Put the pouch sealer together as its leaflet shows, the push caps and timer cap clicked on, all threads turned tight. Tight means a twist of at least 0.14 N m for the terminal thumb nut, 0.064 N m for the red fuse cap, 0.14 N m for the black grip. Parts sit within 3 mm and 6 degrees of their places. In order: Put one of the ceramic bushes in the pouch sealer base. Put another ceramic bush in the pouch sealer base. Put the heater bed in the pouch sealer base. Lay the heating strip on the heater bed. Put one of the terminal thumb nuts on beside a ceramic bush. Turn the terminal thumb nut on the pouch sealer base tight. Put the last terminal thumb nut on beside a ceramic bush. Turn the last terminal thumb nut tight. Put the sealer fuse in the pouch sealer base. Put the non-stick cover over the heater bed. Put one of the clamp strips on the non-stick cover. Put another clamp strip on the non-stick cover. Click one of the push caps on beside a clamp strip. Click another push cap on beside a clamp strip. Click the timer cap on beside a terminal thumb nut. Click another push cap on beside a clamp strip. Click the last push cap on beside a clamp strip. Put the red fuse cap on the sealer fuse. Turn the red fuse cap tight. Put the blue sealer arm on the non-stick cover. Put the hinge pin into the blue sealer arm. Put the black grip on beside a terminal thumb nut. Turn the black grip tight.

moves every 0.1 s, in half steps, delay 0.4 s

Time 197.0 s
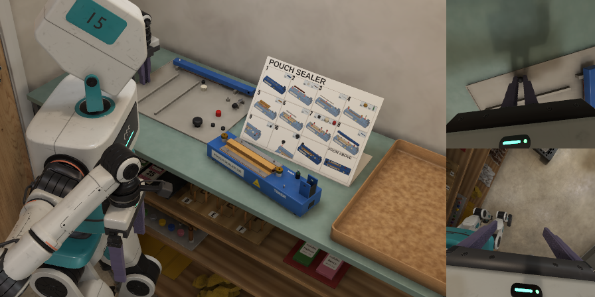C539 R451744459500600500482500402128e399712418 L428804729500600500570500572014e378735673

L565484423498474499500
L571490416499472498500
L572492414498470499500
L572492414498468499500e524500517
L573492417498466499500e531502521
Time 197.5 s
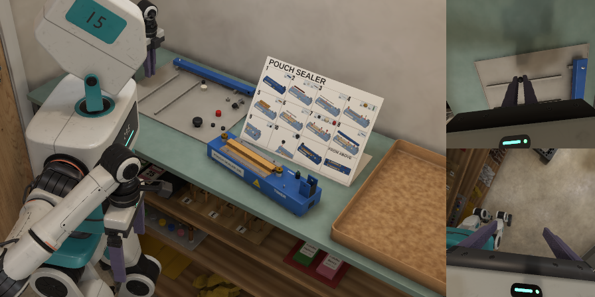C539 R451744459500600500482500402128e399712418 L437792719499600501556500583014e378730673

L571490416498466499500e539498525
L571490416498464499500e550494529
L571488416499464498500e558496529
L571490416499464498500e564500530
L571490416498464499500
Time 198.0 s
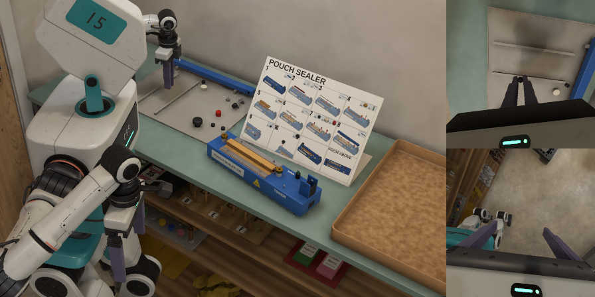C539 R451744459500600500482500402128e399712418 L456789696499600501529499596014e383729677

L571490416498466499500
L570490414498466499500
L571488416499464498500
L571490416500464500500e609508512
L569490418500464500500e615514503
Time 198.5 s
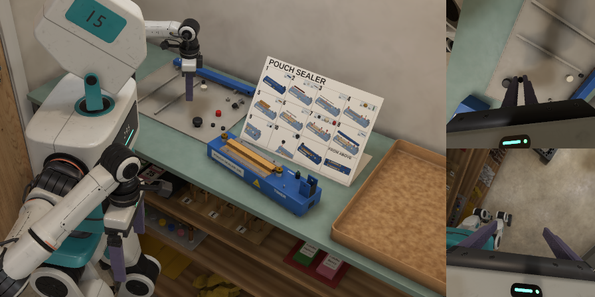C539 R450744459500600500482500402128e399712418 L476786673499600500496500600014e400728685

L568490419498464499500
L567490423499466498500
L563494424501470498500
L563494424500472500500
L568494419498470499500
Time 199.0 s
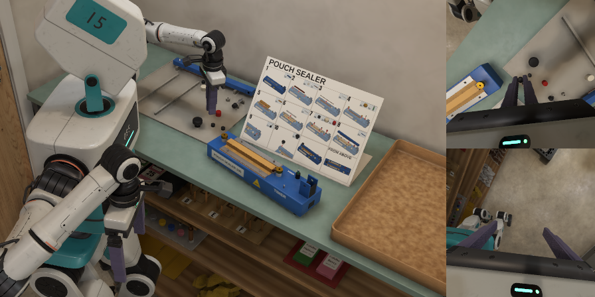C539 R451744459500600500482500402128e399712418 L495783650499600500463499593014e430729689

L565502425499470498500
L553514438501474498500
L534522460501480498500
L515524483
L502520499
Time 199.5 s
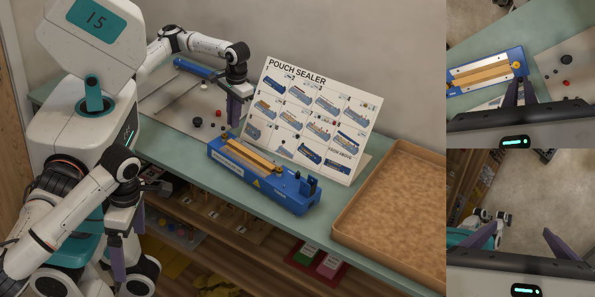C539 R451744459500600500482500402128e399712418 L514781628499600500438500578014e460731681

L499514502
L500510500500498500500
L500504500
hold
hold
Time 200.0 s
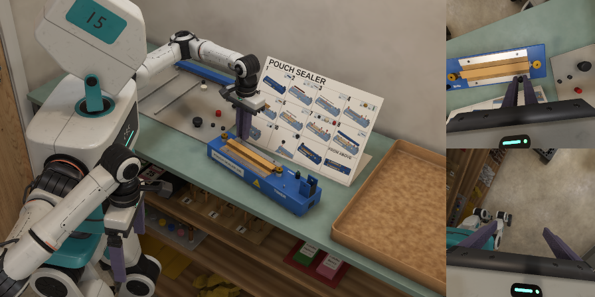C539 R451744459500600500482500402128e399712418 L520787621500600500429500571014e470733675

L500506500
L500512500
L499516502
L500514500
L500508500
hold
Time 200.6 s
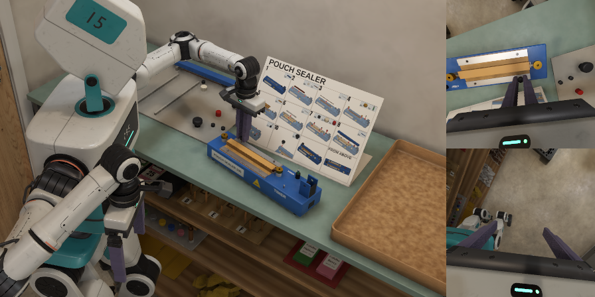C539 R451744459500600500482500402128e399712418 L520788621500600500429500570014e470734675

hold
L500504500
L500508500
L500512500
L500516500
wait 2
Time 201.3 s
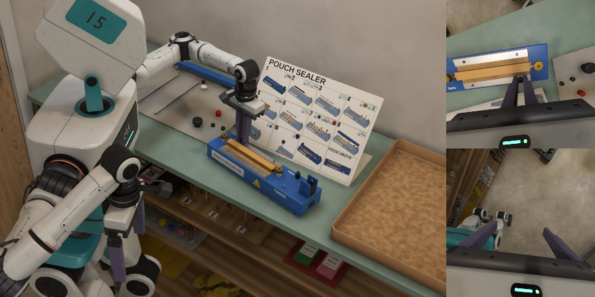C539 R450744459500600500482500402128e399712418 L520791621500600500429500570014e469735676

L502504501
L500496500
L500492500
hold
hold
L502492501500500500517
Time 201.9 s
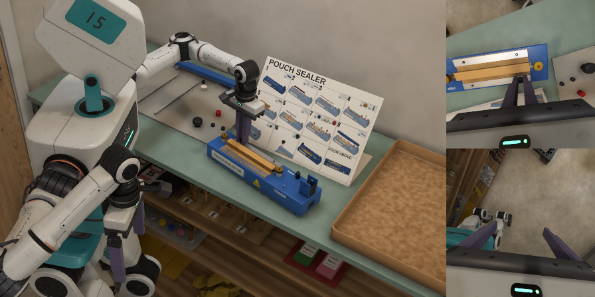C539 R451745459500600500482500402128e399712418 L520791621500600500429500570014e469735676

hold
hold
hold
hold
L498500499
hold
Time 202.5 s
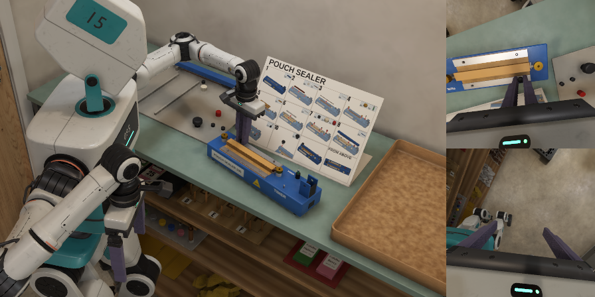C539 R451744459500600500482500402128e399712418 L520791621499600500429499570014e469735676

hold
hold
L500488500
L499472504
L493462525
L483464551500498500500
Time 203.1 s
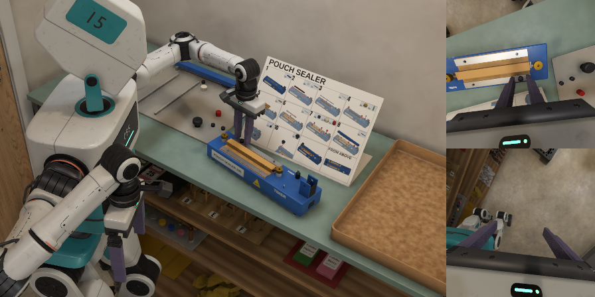C539 R451744459500600500482500402128e399712418 L520790621500600500429500570031e469734676

L476480576
L471498598500498500500
L468506605500496500500
L468506605500496500500
L468508605500496500500
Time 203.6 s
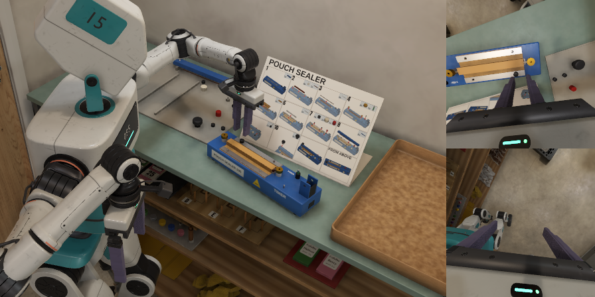C539 R451745459500600500482500402128e399712418 L518783627500600500428500569031e466732678

L468508605502496501500
L468506605502496501500e434494513
L468506605502496501500e440498508
L468506605500496500500e449496504
L468506605500496500500e454494502
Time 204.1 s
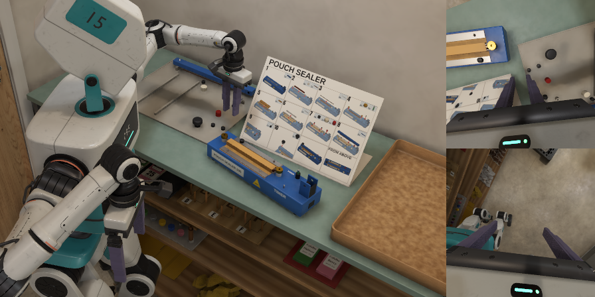C539 R451744459500600500482500402128e399712418 L510784655500600499426501567031e443730687

L468506605502496501500e465494500
L468506605502496501500e469498500
L469506603502496501500
L468508605502496501500
L468506605502496501500
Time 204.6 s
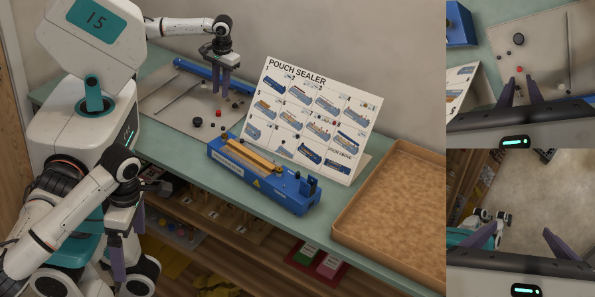C539 R451744459500600500482500402128e399712418 L501785684500600499424501564031e426728689

L468506605502496499500
L469510602502496499500
L473514590
L483524560502498501500
L494532529
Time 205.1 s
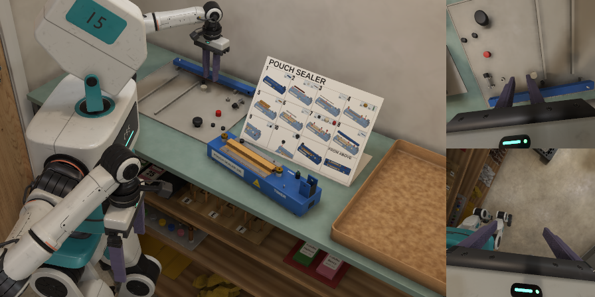C539 R451744459500600500482500402128e399712418 L492787713500600499421500562031e422727689

L499526510
L502516501e496506499
Le499508502
hold
hold
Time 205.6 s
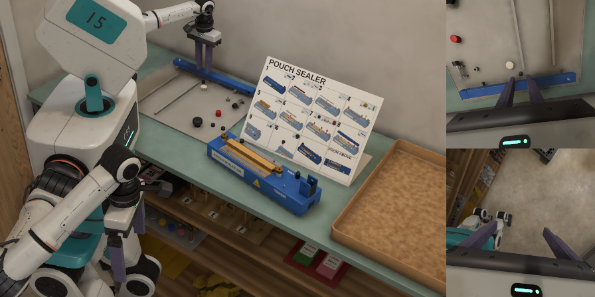C539 R451744459500600500482500402128e399712418 L486793733500600499420501560031e425727689

hold
L500510500
L500520500
L500532500
L501540498
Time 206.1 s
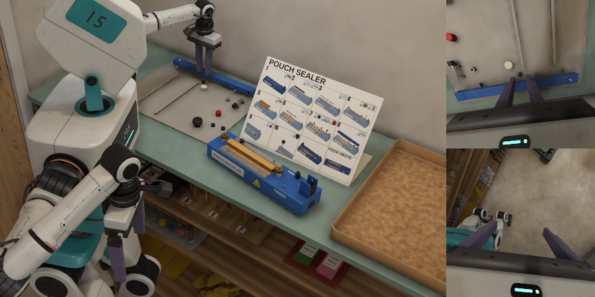C539 R451744459500600500482500402128e399712418 L486795733500600500420500560031e425728689

L501536498
L500526500
L500518500
L500512500
hold
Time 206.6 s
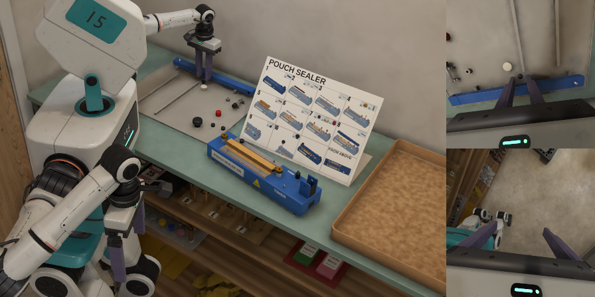C539 R451744459500600500482500402128e399712418 L486801733500600500420500560031e425728689

hold
hold
L500500500500500500475
hold
hold
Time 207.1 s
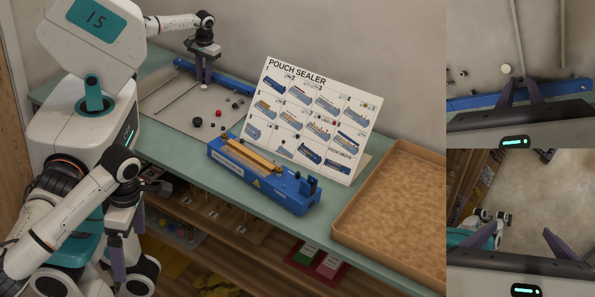C539 R451744459500600500482500402128e399712418 L486806733500600500420500560031e426728689

hold
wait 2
L500492500
L500480500
L499460496
L501438488
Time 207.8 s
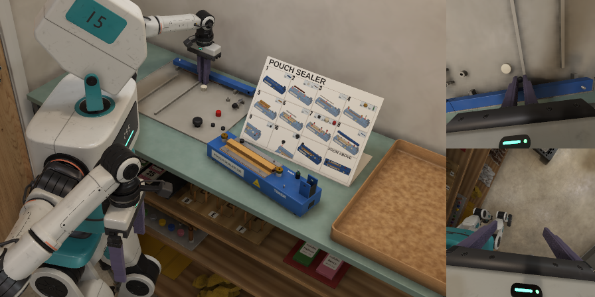C539 R451744459500600500482500402128e399712418 L486806733500600500420500560014e426728689

L506436462
L512458429500502500500e469498498
L516478405500504500500e469500498
L519486395498504501500e480502498
L518490393e490500499
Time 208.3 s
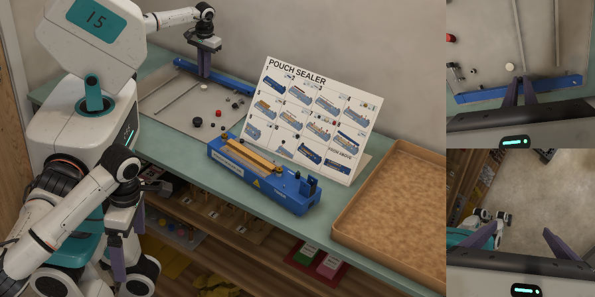C539 R451744459500600500482500402128e399712418 L486795731500600500420500560014e424727689

L520492393498504501500e498498499
L518490393e502504501
L518488393498504499500
L520488393
L520488393496504501500
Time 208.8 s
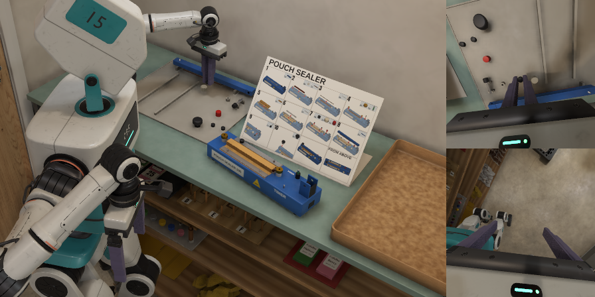C539 R451744459500600500482500402128e399712418 L491790704500600501421499562014e418727689

L520486393
L520488393498504501500
L519488395
L519488395498504499500
L519488395498504499500
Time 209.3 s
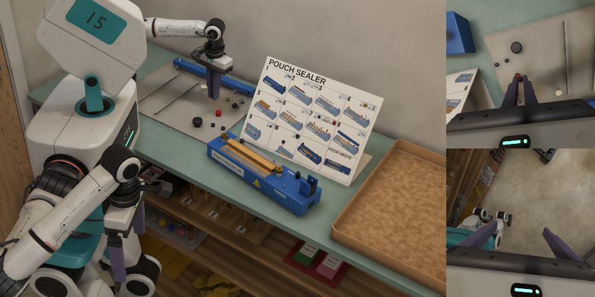C539 R451744459500600500482500402128e399712418 L496786675500600500424500565014e421727689

L517490395
L519492395500504500500
L519494395
L520496393498504499500e593506466
L519496395e591502457
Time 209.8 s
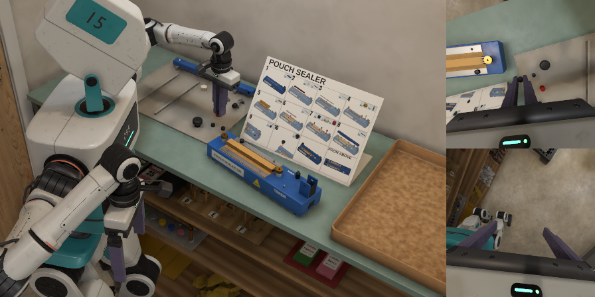C539 R451744459500600500482500402128e399712418 L501782646500600500426500567014e438729688

L516504407498502499500e578502458
L512518427
L509524455498502499500
L503524482
L501518498
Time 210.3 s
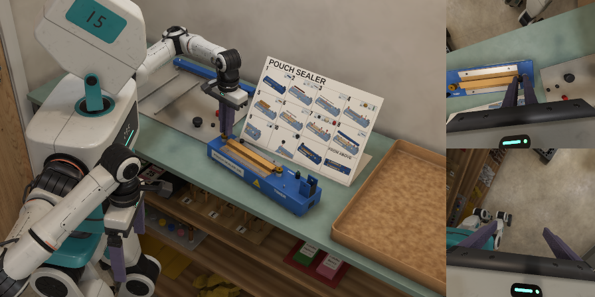C539 R451745459500600500482500402128e399712418 L506781617500600501428500569014e464731679

L500514500
L500508500
hold
hold
L499504502
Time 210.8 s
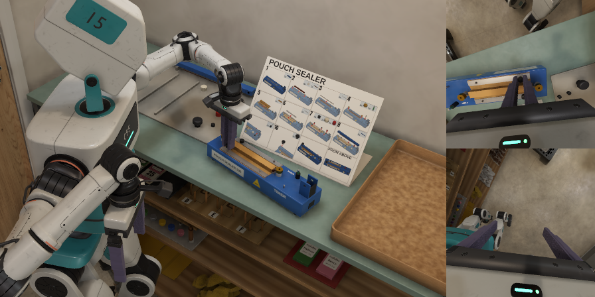C539 R451744459500600500482500402128e399712418 L508787609500600500428500570014e472733674

L501506502
L502508501
L500510500
L500512500
L500512500
hold
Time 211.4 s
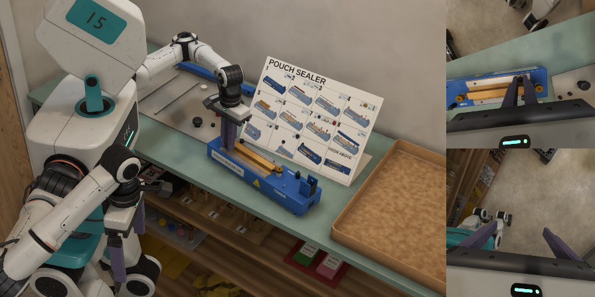C539 R451744459500600500482500402128e399712418 L508788609500600500429500570014e472734674

L500502500
hold
hold
L500506500
L500510500
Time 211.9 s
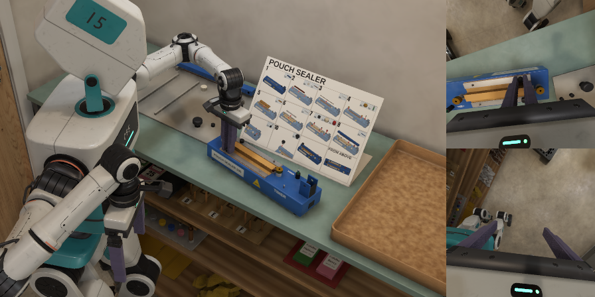C539 R451744459500600500482500402128e399712418 L508791609500600500429500570014e471735674

L500512500
L500516500
hold
hold
L500504500
L500496500
L500494500
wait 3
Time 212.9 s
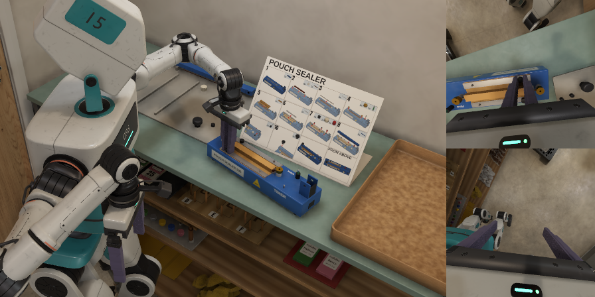C539 R450745459500600500482500402128e399712418 L508791609500600500429500570014e471735674

L500494500500500500528
hold
hold
hold
hold
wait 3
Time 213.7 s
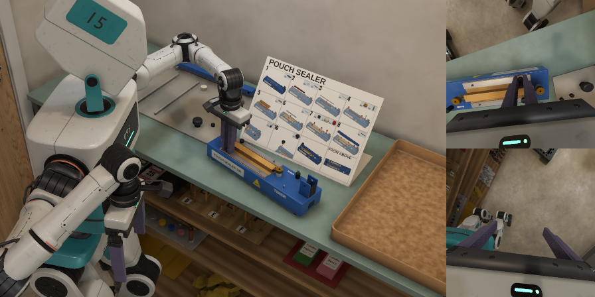C539 R451744459500600500482500402128e399712418 L508791609500600500429500570014e471735674

L500500500
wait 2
L500488500
L499474504
L495462524
L491460547
L485478575
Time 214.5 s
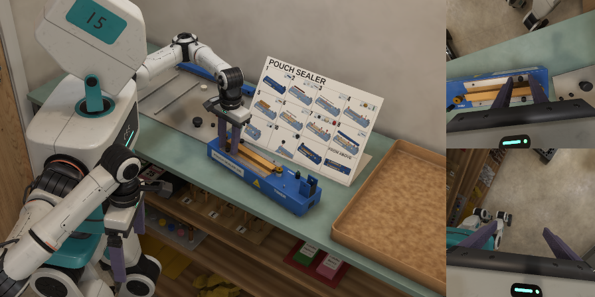C539 R451744459500600500482500402128e399712418 L508790609500600500429500570042e472734674

L481496597
L479504606
L479504606
L480504607
L480506607
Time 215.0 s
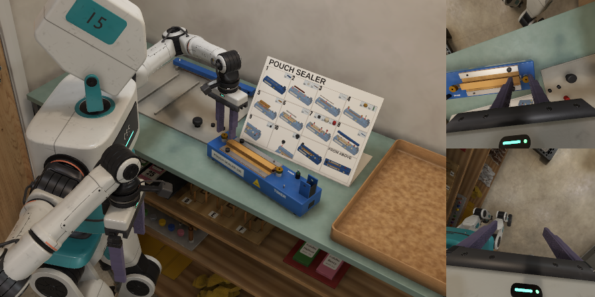C539 R451745459500600500482500402128e399712418 L506782622500600500429501570042e464732679

L479510604
L479512604e429492507
L480514607e437496503
L480516607e448498500
L479516604
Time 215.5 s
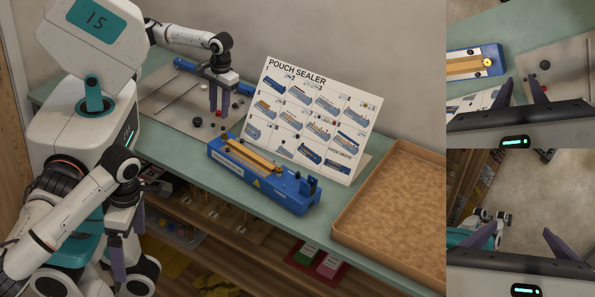C539 R451744459500600500482500402128e399712418 L500784652500600499429501570042e437729688

L481514605
L480514607
L481514605
L479514604e490502499
L479516604e496504499
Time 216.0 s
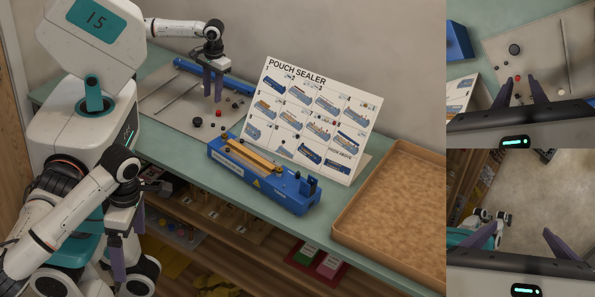C539 R451744459500600500482500402128e399712418 L494788681500600499429501570042e421727689

L481518598e504504501
L483522589
L492528558
L497534526
L500526506
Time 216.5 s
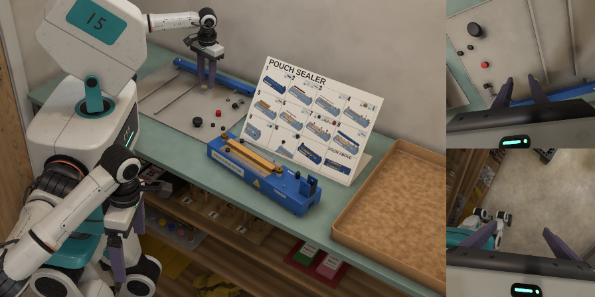C539 R451745459500600500482500402128e399713418 L488792710500600499428501570042e416726688

L502516501
L502506499
hold
hold
hold
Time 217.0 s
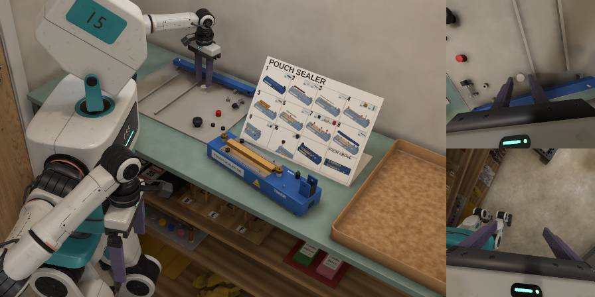C539 R451745459500600500482500402128e399712418 L486799721500600499429500570042e418727689

L500508500
L501518498
L501524498
L500524500
L500518500
L500510500
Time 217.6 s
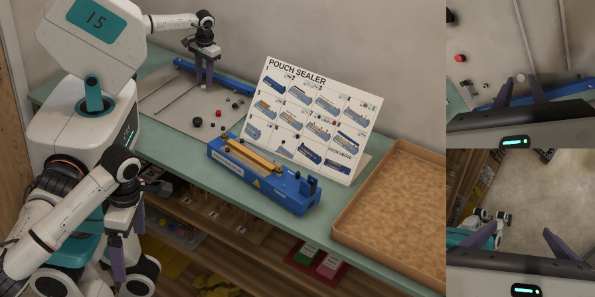C539 R451744459500600500482500402128e399712418 L486800720500600500429500570042e418727689

L500504500
hold
hold
L500500500500500500469
hold
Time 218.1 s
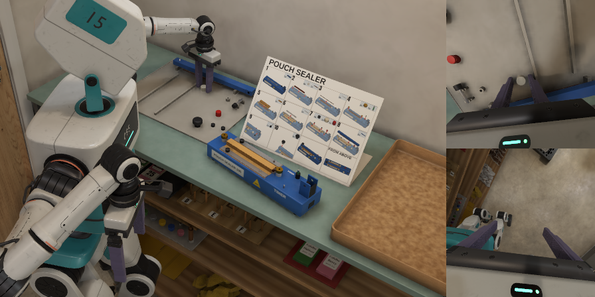C539 R451744459500600500482500402128e399712418 L486805720500600500429500570042e419727689

hold
hold
hold
hold
L500498500
L500488500
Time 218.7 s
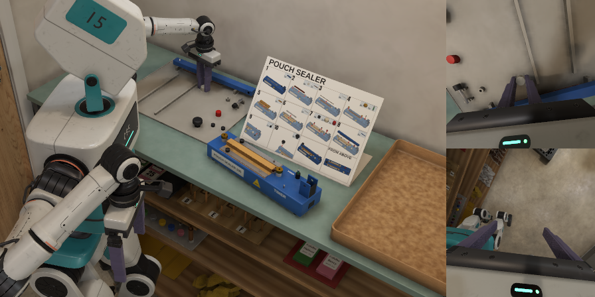C539 R451744459500600500482500402128e399712418 L486805720500600500429500570024e419727689

L501472498
L502448492
L505432481e496504501
L519444453
L534466422
L539484405
L540490401
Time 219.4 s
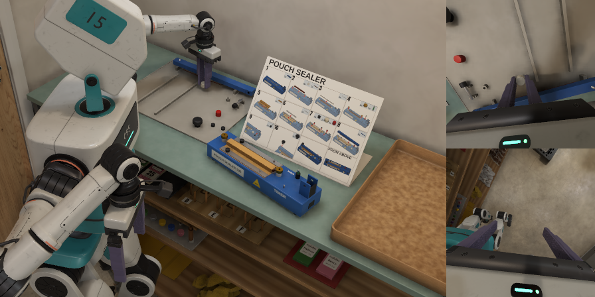C539 R451744459500600500482500402128e399712418 L487799719501600500429501570024e418726689

L540492403
L542490404
L540488401e546512500
L540488401
L542486404
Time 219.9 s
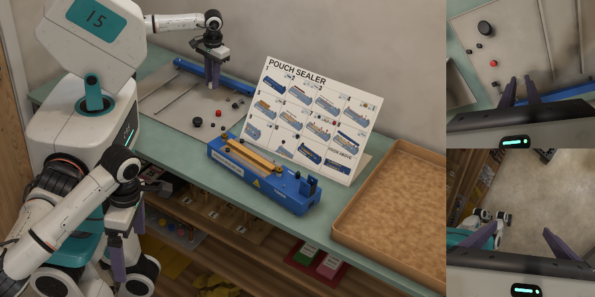C539 R451745459500600500482500402128e399712418 L495790699500600501429500570024e421727689

L540488403
L540488403
L540488403
L542486404
L542486404
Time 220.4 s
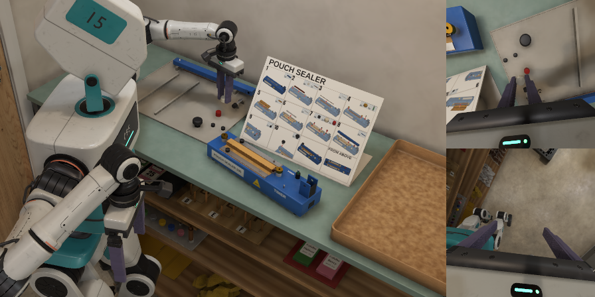C539 R451744459500600500482500402128e399712418 L506786672500600500428500570024e434729689

L540488403
L540490403
L540490403
L540488403e579496447
L540488403e574494442
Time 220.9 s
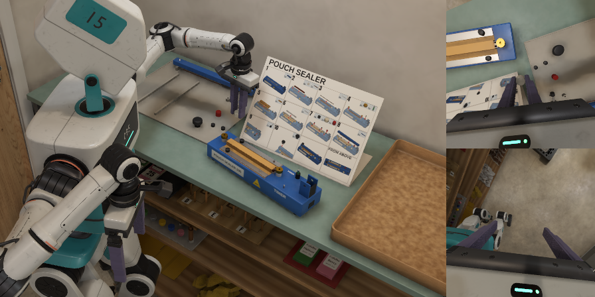C539 R451744459500600500482500402128e399712418 L518783645500600500429500570024e455731684

L540490403e572494435
L542492404
L542490404
Re500502500 L540490403e555476424
L540490403e547468422
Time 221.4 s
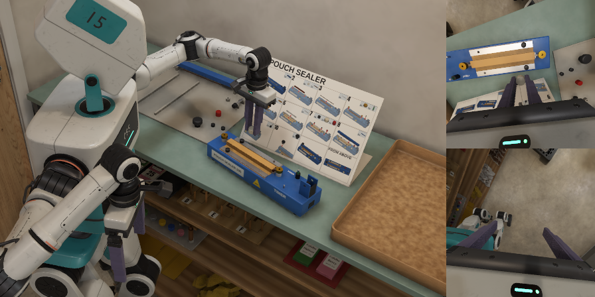C539 R451745459500600500482500402128e399712418 L529780619500600500428500570024e477732670

L540488403e545480413
L540492403
L542498404
L537508411
L524532442
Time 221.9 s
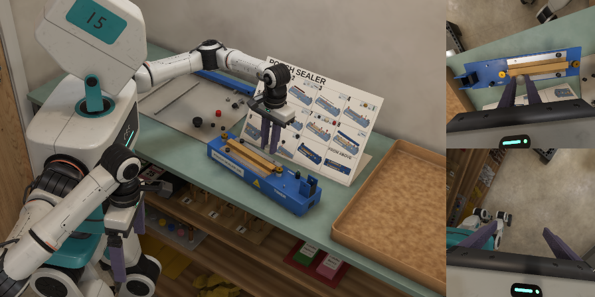C539 R451744459500600500482500402128e399712418 L540777592499600500429499570024e494727648

L511552476
L505546497
L502528501
L500516500
L498512499
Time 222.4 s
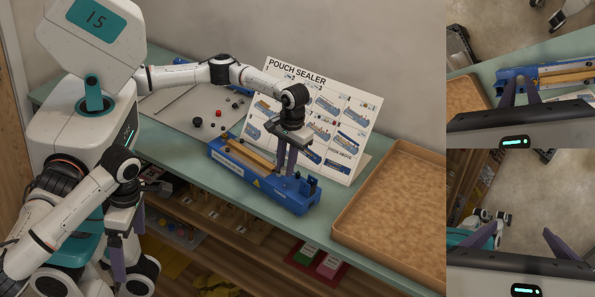C539 R451745459500600500482500402128e399712418 L549779568500600501429499570024e502726624

L499506502
hold
hold
hold
L500506500
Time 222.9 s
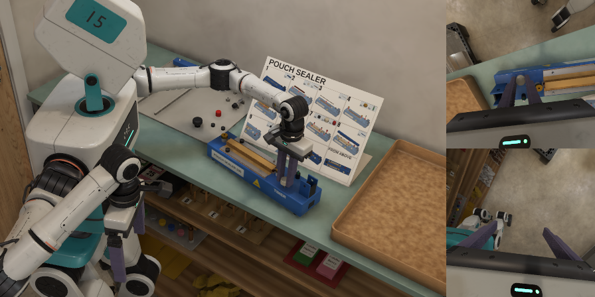C539 R451744459500600500482500402128e399712418 L550787568500600500429500570024e502730625

L500512500
L500514500
L500514500
L500514500
L499512502
L499508502
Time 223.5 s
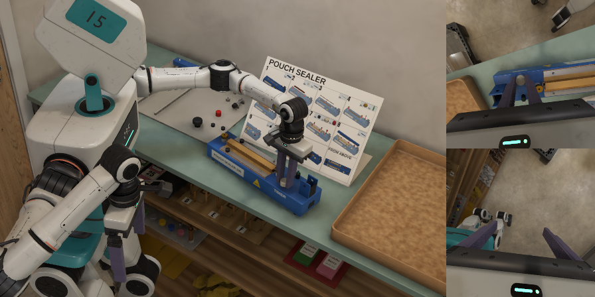C539 R451744459500600500482500402128e399712418 L550788568500600500429500570024e502731625

hold
hold
L500506500
L500512500
L500516500
